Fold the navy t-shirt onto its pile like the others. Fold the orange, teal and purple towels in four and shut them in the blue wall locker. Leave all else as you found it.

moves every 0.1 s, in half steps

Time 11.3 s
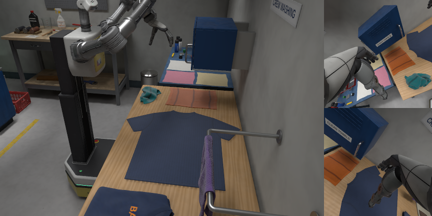C530 R500611622500600500599500490103t509490633i525612635m507613635r489613631e443586547 L473597725500600500401500510104t509510633i525388635m506387635r489387631e429580805

R496498499 L496498499
B500498500
B499491500
B498482500
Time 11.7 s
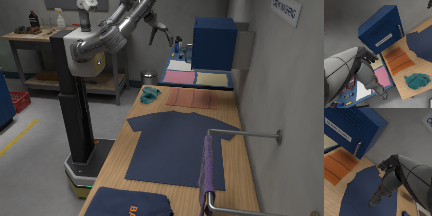C530 R500611621500600500599500490103t509490633i525612635m507613635r489613631e443585546 L473597724500600499401500510104t509510633i525388635m506387635r489387631e429580804

B497474500
R495500486 B496466500
B495457500
B495450500
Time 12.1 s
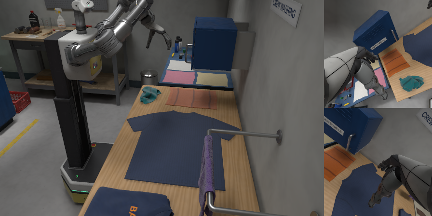C530 R496611604500600500599500490103t509490633i525612635m507613635r489613631e439586532 L469597707500600500401500510104t509510633i525388635m506387635r489387631e426580790

B495445500
B494440500
B493436500
B493432500
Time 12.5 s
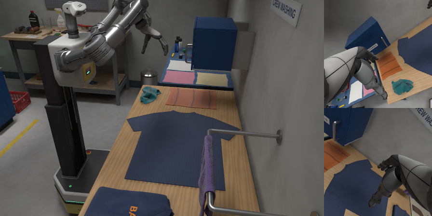C530 R491611578500600500599500489103t509490633i525612635m507613635r489613631e434586507 L464597681500600500401500510104t509510633i525388635m506387635r489387631e421580765

B492430499
L497498495 B492430499
B493430500
B493431500
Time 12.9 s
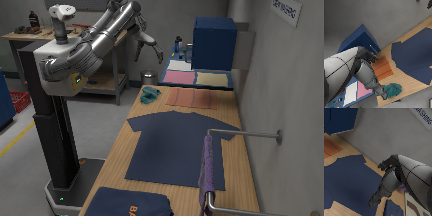C530 R484611548500600500599500489103t509490633i525612635m507613635r489613631e428586477 L457597651500600500401500510104t509510633i525388635m506387635r489387631e414580735

B493434500
B493438500
B494443500
B495449500
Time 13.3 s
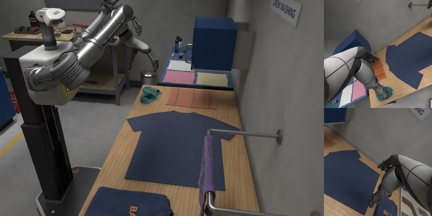C530 R479611522500600500599500489103t509490633i525612635m507613635r489613631e422586451 L452597625500600500401500510104t509510633i525388635m506387635r489387631e408580709

B495455500
B496463500
B497471500
B498479500
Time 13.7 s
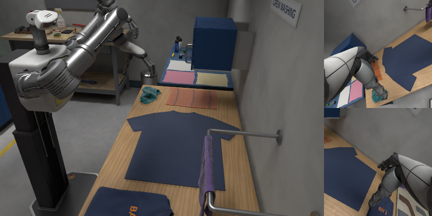C530 R476611507500600500599500489103t509490633i525612635m507613635r489613631e419586434 L449597610500600500401500510104t509510633i525388635m506387635r489387631e405580692

B498488500
hold
hold
hold
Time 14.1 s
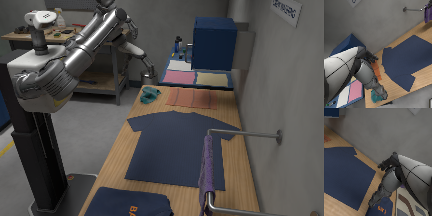C530 R475611506500600500599500489103t509490633i525612635m507613635r489613631e418586432 L448597609500600500401500510104t509510633i525388635m506387635r489387631e404580689

hold
hold
hold
hold
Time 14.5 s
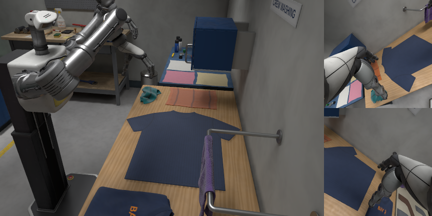C530 R475611506500600500599500489103t509490633i525612635m507613635r489613631e418586432 L449597609500600500401500510104t509510633i525388635m506387635r489387631e404580689

hold
hold
R495506495t500502501i500498501m500497500r500497500 L498510500t500497501i500503501m500503500r500503500
R493518488t501506501i500494501m500494500r500494500 L499522498t501494501i500506501m500506500r500506500
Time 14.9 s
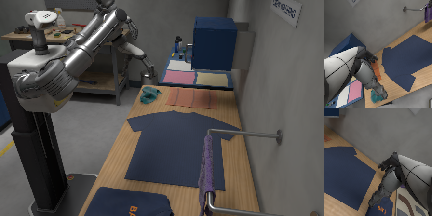C530 R475612505500600500599500489103t509491633i525610635m507611635r489611631e418586431 L449599609500600500401500511103t509509634i525389635m506389635r489389631e404581690

R491534477t501509500i500491500m500491500r500491500 L501544496t501491500i500509500m500509500r500509500
R489550470t502510500i500492499m500490500r500490500 L503566497t502490500i500510500m500510500r500510500
R486566464500502500500t502510500m500489500r500489500 L505584497500502500500t502491499i500509499m500511500r500511500
R485576461t502510500i500495499m500489500r500489500 L507594496t502490500i500510500m500511500r500511500
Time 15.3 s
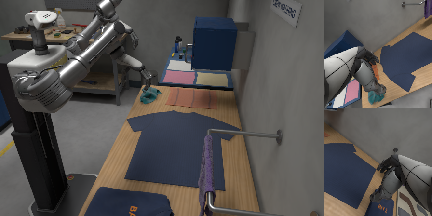C530 R473624499500600500599500489079t511504634i525600635m506598635r489598631e414591425 L450614608500600500401500511077t511496634i525402635m506402635r489402631e402585692

R485580461t502510500i500493500m500489500r500489500 L507598496t502490500i500510500m500511500r500511500
R487582462t502511500i500490500m500489500r500490500 L505598497t502490500i500510500m500511500r500510500
R486584466500502500500t502511500i500490500m500489500r500490500 L503598497t502489500i500511500m500511500r500511500e500518508
R487584468t501504500i500489500m500495500r500495500 L503598497500502500500t500497500i500502500m500501500r500505500
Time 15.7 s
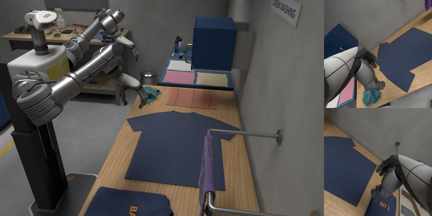C530 R470642491500600500599500488053t513517634i525588635m506584635r489585631e407600417 L452636608499600500401499512051t513483634i525416636m506416635r489415631e402589694

R489584470t500502500i500495500m500496500r500495500 L504598499t501486499i500507499m500503499r500505500
R488586472t500502500i500495500m500498500 L504600499t500501500i500502500m500502500r500501500
R490586475500502500500i500497500 L502598499t500499500i500503500m500504500r500502500
R489588477t500505500i500496500m500498500 L502598499500502498500t500494499i500504500
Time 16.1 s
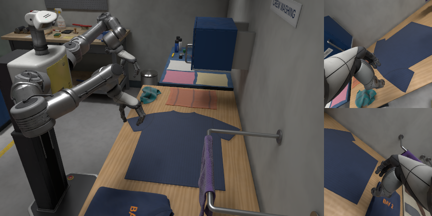C530 R469661486500600500599500487046t513519634i525582635m506582635r489582631e402608412 L453658607499600500401499513046t514480634i525418635m506418635r489418631e405595695

R491588479t500500501i500499500m500499500 L502598499t501481497i499510498m500504499
R492590484t500502500i500498500m500499500 L500598498t500500501i500501500m500501500e537538493
R493590486500502500500t500499500i500501500m500501500 L500598498t499508501i500496500
R493590488 L500600498i501494501
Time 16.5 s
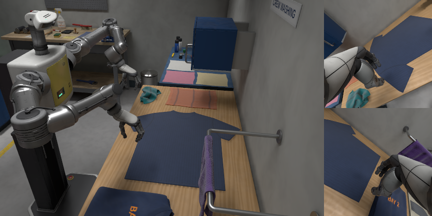C530 R467681482500600500599500486044t514521634i525581635m506581635r489582631e400616410 L454680607500600500401500513041t514477634i525420635m506419635r489418631e413604694

R496590493i500501500e504538499 L500600500500502500500
R495592495e508542502 L500598500t500501500
R497592497500502498500 L498598501
R496594499 L498598501500500498500
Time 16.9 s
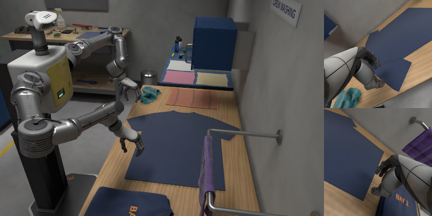C530 R467701481500600500599500485045t514520634i525581635m506582635r489582631e401626410 L454701607499600500401499514044t514480634i525419635m506419635r489418631e419617692

R498594500 L498596500
R498598500 L498598500e520568486
R498590500 L498588500e515560489
R498576501 L498576501e511550490
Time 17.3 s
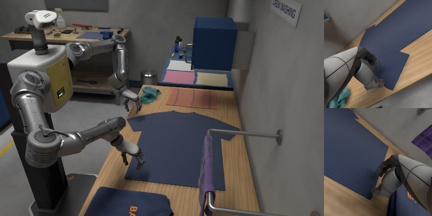C530 R467722481500600500599500485045t514520634i525581635m506582635r489582631e402638412 L454722607499600500401499515044t514480634i525419635m506419635r489418631e423631690

R496554501 L498554501
R498530500 L498530501
R498514500 L498512500
hold
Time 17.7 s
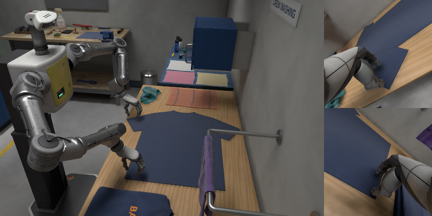C530 R467728481500600500599500485045t514520634i525581635m506582635r489582631e403644413 L454728607500600500401500515044t514480634i525419635m506419635r489418631e423637689

hold
L498498501
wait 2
R496496499
L496498499
hold
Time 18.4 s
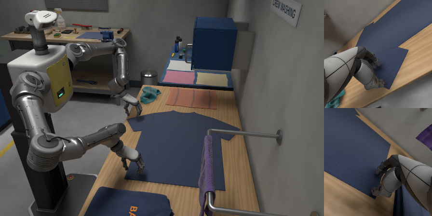C530 R467728481500600500599500485045t514520634i525581635m506582635r489582631e402643413 L454728607500600500401500514044t514480634i525419635m506419635r489418631e423637689

hold
hold
R498510500 L498510500
R498522500 L498520500
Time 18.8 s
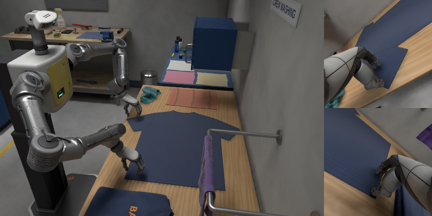C530 R467729481500600500599500485045t514520634i525581635m506582635r489582631e402644413 L454729607500600500401500514044t514480634i525419635m506419635r489418631e423637689

R498526501 L498526501
R498526501 L500526502
R498526500 L498526500
R498524500 L498524500
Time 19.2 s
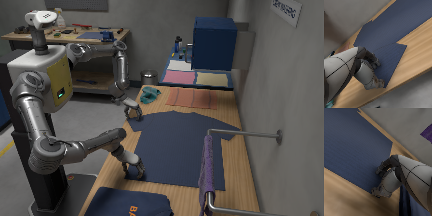C530 R467735481500600500599500485045t514520634i525581635m506582635r489582631e402648414 L454735607500600500401500515044t514480634i525419635m506419635r489418631e423642688

R498514500 L498514500
Rt500501500
hold
Lm500499501
hold
Rm500500501
Rt500502500i500499500m500499500r500498500 Li500500501m500500501r500502500
R500504500t501505500i500496500m500496500r500495500 L500504500t501496500i500504500m500504500r500505500
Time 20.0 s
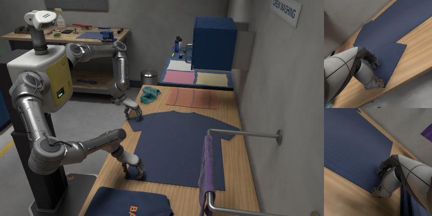C530 R467736481501600500599499485045t514520634i525581635m506581635r489581631e402649414 L454736607501600500401501514044t514480634i525419635m506420635r489419631e423643688

R502502499m500495500r500495500 L502502500i500505500r500505500
R504502499t501505500i500496500r500495500 L502502499t501496500i500505500m500505500r500505500
R504502499t501504500i500496500m500496500r500495500 L502502499t501497500i500505500m500504500r500505500
R502502499t501504500i500496500m500496500r500495500 L502502500t501497500i500505500m500504500r500505500
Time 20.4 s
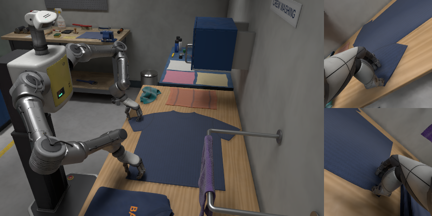C530 R468736481500600500599500485035t514524634i524576635m506576635r489575631e403648415 L455736607501600500401500514035t514476634i525424635m506425635r489425631e424643687

R502502499t501504500i500496500m500496500r500495500 L502502500t501497500i500505500m500504500r500505500
R504502499t501505500i500496500m500496500r500495500 L504502499t501497500i500505500m500504500r500505500
R504502499t501505500i500496500m500496500r500495500 L504502499t501496500i500505500m500504500r500505500
R504502499t501505500i500496500m500496500r500495500 L502502499i500505500m500504500r500505500
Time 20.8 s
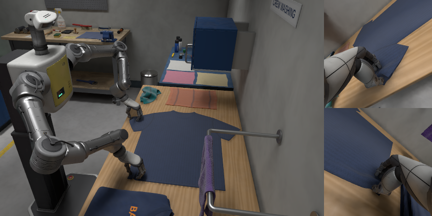C530 R469736481500600500599500485026t515529634i525571635m506571635r489568631e403648415 L456736607500600500401500514026t515472634i525430635m506430635r489432631e424642687

Rt501505500i500496500m500496500r500495500 L502502499t501496500i500505500m500504500r500505500
R502502499t501505500i500496501m500496501r500495500 L502502499i500505500m500504500r500505500
R504502499t501505500i500496500m500496500r500495500 L502502499t501496500i500505500m500504500r500505500
R504502499t501505500i500495500m500496500r500495500 L502502499i500505500m500504501r500505500
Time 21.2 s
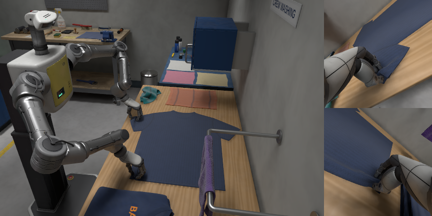C530 R470735480500600500599500485016t516534634i525566636m506566635r489562632e404648415 L457736607500600500401500514018t515468634i525435636m506435635r489438631e424642687

R504504499t501505500i500495500m500495500r500495500 L504502499t501496501i500506500m500504501r500505500
R504502499t501505500i500495500r500494500 L504504499t501496500i500506500m500505500r500505500
Rt501506500i500495500m500496500r500494500 L502504499t501495500i500506500m500505500r500505500
R502504500t501506500i500495500m500495500r500494500 L500504500t501494500i500506500m500505500r500506500
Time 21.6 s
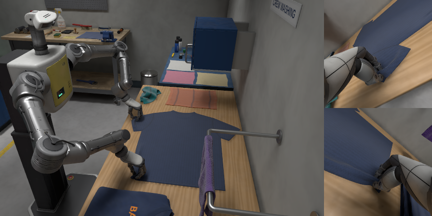C530 R472735480500600500599500485007t516538635i525560636m506562635r489555632e404648415 L459736606500600500401500514007t516464634i525442636m506441635r489444632e425642686

Rt501507500i500494500m500495500 Li500506499m500505500
Rt501504499i500494500m500495500 Lt501495500i500506499m500505500
R498504500t501503499i500493499m500494500 Lt501494500m500505500
Rm500494499 Lt501493500m500505500
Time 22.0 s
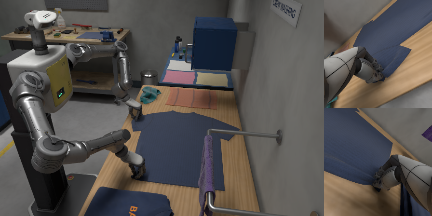C530 R472735480500600500599500485001t516538636i525555636m507557636r489551632e405648415 L459735606500600500401500514000t516461635i526447635m506446636r489448632e425642686

Rt501510498m500498499 Lt501490497i498505498m500503498
Rt503523492i497490496m499496497 Lt503476491i496512495m500507496
Rt504535485i495483492m499492495 Lt505464484i494518492m499511494
Rt505539481i494480490m499489494 Lt505460481i494520490m499512494
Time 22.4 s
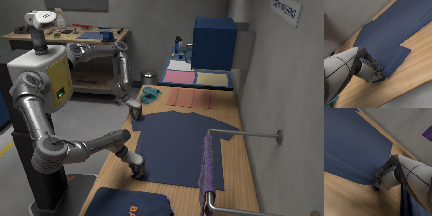C530 R472735480500600500599500485000t517541635i525554636m506557635r489551632e405648416 L459735606500600500401500514000t517461636i526448635m507447635r489449632e425642686

Rt505537482 Lt505461481
Rt505537482 Lt505461481
Rt505536483m500490495 Lt505461482
Rt505536483 Lt505462482
Rt505536483 L500500500t505462482
R500500500t505536483 L502494500t505462482
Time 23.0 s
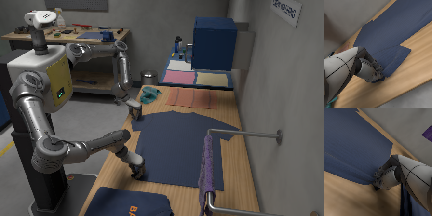C530 R472735480500600500599500485000t517541635i526554636m507556635r489551632e404648415 L459735606500600500401500514000t517460635i525447636m508447636r489449632e425642686

R500496500t505536483 L506482500t505462482
R502490499t505536483 L511464497t505462482
R504482499t505536483 L517450496t505462482
R504478499t505536483 L521444497t505462482
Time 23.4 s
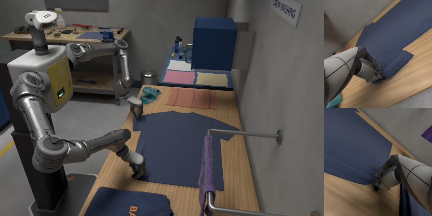C530 R473734480500600500599500485000t517542635i526555636m507556635r489551632e405647415 L462729606500600500401500514000t517460635i525447636m508447636r489449632e426637687

R504478499t505536483 L526442496t505462482
R507480498t505536483 L530444495t505462482
R509480498t505536483 L534448496t505462482
R511482499t505536482 L536452495t505462482
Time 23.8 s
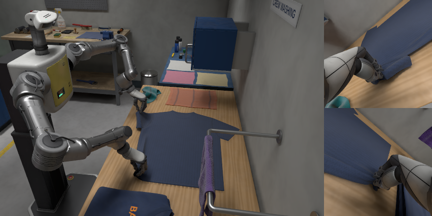C530 R475729480500600500599500485000t517542635i527555636m507557635r489551632e405644415 L468717605500600500401500514000t517460635i525447636m508447636r489449632e427629687

R511484497t505536482 L537456493t505462482
R511486497t505536482 L539456493t505462482
R511486497t505536482 L543458494t505462482
R513486499t505536482 L545460493t505462482e516476485
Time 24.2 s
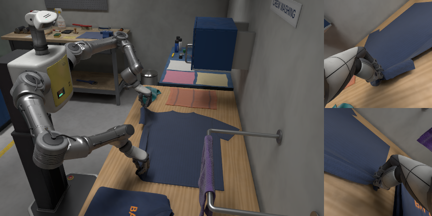C530 R477727479500600500599500485000t517542635i527555636m507557635r489551632e406643415 L477708604500600500401500515000t517460635i525447636m508447636r489449632e429624685

R515486498t505536482 L548462491t505462482e518480484
R515488498t505536482 L551464492t505462482e519484482
R517488498t505536482 L556464491t505462482
R517490498t505536482 L556468491t505462482
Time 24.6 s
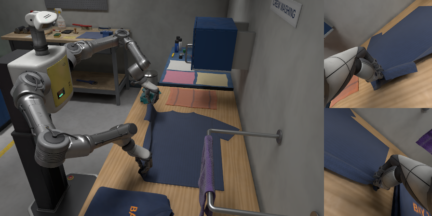C530 R481724479500600500599500485000t517542635i527555636m507557635r489551632e408642416 L489701602500600500401499515000t517460635i525447636m508447636r489449632e432620682

R517488498t505536482 L556470491499500498500t505462482
R515492498t505536482 L551476492t505462482
R513494497t505536482 L541482494t505462482
R507496498t505536482 L528488497t505462482
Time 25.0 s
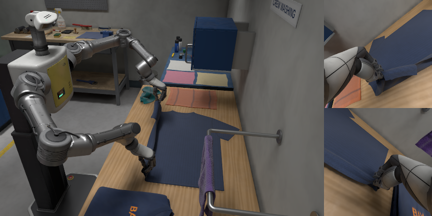C530 R485723478500600500599500485000t517542635i527555636m507557635r489551632e409641417 L500696600500600500401500515000t517460635i525447636m508447636r489449632e436618678

R502496499t505536482 L515494498t505462482
Rt505536482 Lt505462482
Rt505536482 L498498500t505462482
Rt505536482 Lt505462482
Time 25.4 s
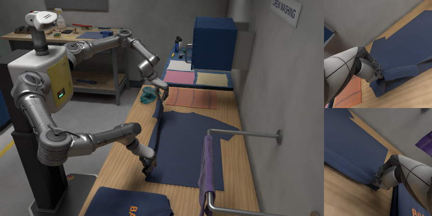C530 R485722478500600500599500485000t517542635i527555636m507557635r489551632e409640417 L502695600500600500401500515000t517460635i525447636m508447636r489449632e437619678

Rt505536482 Lt505462482
Rt505536482 Lt505462482
Rt505536482 Lt505462482
Rt505536482 Lt505462482
Rt505536482 Lt505462482
Rt505536482 Lt505462482
Rt505536482 Lt505462482
Rt505536482 Lt505462482
Rt505536482 Lt505462482
Rt505536482 Lt505462482
Rt505536482 Lt505462482
Rt505536482 Lt505462482
Rt505536482 Lt505462482
Rt505536482 Lt505462482
Rt505536482 Lt505462482
Rt505536482 Lt505462482
Rt505536482 Lt505462482
Rt505536482 Lt505462482
Rt505536482 Lt505462482
Rt505536482 Lt505462482
Rt505536482 Lt505462482
Rt505536482 Lt505462482
Rt505536482 Lt505462482
Rt505536482 Lt505462482
Rt505536482 Lt505462482
Rt505536482 Lt505462482
Rt505536482 Lt505462482
Rt505536482 Lt505462482
Rt505536482 Lt505462482
Rt505536482 Lt505462482
Rt505536482 Lt505462482
Rt505536482 Lt505462482
Rt505536482 Lt505462482
Rt505536482 Lt505462482
Rt505536482 Lt505462482
Rt505536482 Lt505462482
Rt505536482 Lt505462482
Rt505536482 Lt505462482
Rt505536482 Lt505462482
Rt505536482 Lt505462482
Rt505536482 Lt505462482
Rt505536482 Lt505462482
Rt505536482 Lt505462482
Rt505536482 Lt505462482
Rt505536482 Lt505462482
Rt505536482 Lt505462482
Rt505536482 Lt505462482
Rt505536482 Lt505462482
Rt505536482 Lt505462482
Rt505536482 Lt505462482
Rt505536482 Lt505462482
Rt505536482 Lt505462482
Rt505536482 L500498500500500502500t505462482
R502500500500500502500t505536482 L506500500t505462482
R504500499500500506500t505536482 L515504498501500504500t505462482
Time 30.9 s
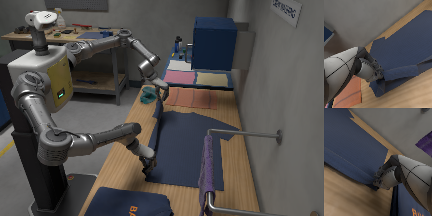C530 R486723478500600500599500485000t517542635i527555636m507557635r489551632e410640417 L503695600499600500401500515000t517460635i525447636m508447636r489449632e437619677

R509502498501500513500t505536482 L530512495502500509500t505462482
R513502497502500515500t505536482 L545518493501500511500t505462482
R517504498503500519500t505536482 L554524491503500513500t505462482
R519504497503500521500t505536482 L556528491502500515500t505462482
